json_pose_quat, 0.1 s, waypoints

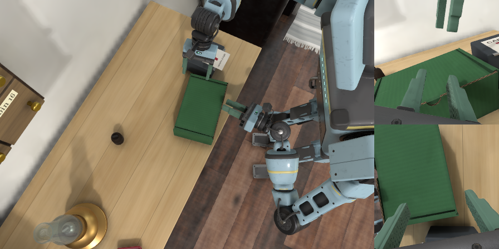R 529 -91 175, 9 39 -92, 98 -21 0, 78. L 406 13 132, 89 -45 -9, -43 -76 -49, 30. Base. Camera 535 393 1104, 2 -29 -96, -100 -6 0
{"right": {"position": [0.529, -0.091, 0.175], "rotation": [0.127, -0.762, -0.615, -0.160], "gripper": 0.078}, "left": {"position": [0.406, 0.013, 0.132], "rotation": [0.016, -0.653, 0.347, -0.673], "gripper": 0.030}, "base": [0.000, 0.000, 0.000]}

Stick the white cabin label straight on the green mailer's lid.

{"right": {"position": [0.537, -0.099, 0.178], "rotation": [0.126, -0.761, -0.616, -0.161]}, "left": {"position": [0.390, -0.041, 0.123], "rotation": [0.067, -0.557, 0.498, -0.662]}}
